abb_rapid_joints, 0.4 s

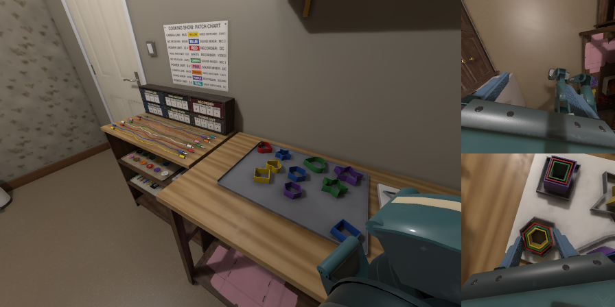R joints 97 131 -101 54 -74 98 -132, -39 -702 41, 22 33 -92, 83 -56 0, 58. L joints 8 113 13 105 118 -103 19, 332 434 296, 0 0 -100, 0 -100 0, 110. Torso joints 325. Base. Head -32 33. Camera 105 -47 473, 71 -44 -55, -53 -85 0
T_ROB_R: MoveAbsJ [97.5,130.9,-101.4,54.3,-73.6,98.1,-132.1], vmax, fine, tool0;
T_ROB_R: g_MoveTo 58.1;
T_ROB_L: MoveAbsJ [7.8,113.1,12.8,104.8,118.3,-102.9,19.1], vmax, fine, tool0;
T_ROB_L: g_MoveTo 110.0;
Set_torso [325.2];
Set_base [0.0,0.0,0.0];
Set_head [-32.0,33.1];

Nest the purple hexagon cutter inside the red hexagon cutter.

T_ROB_R: MoveAbsJ [94.1,131.9,-97.4,58.5,-72.2,99.6,-128.8], vmax, fine, tool0;
Set_base [0.0,0.1,0.0];
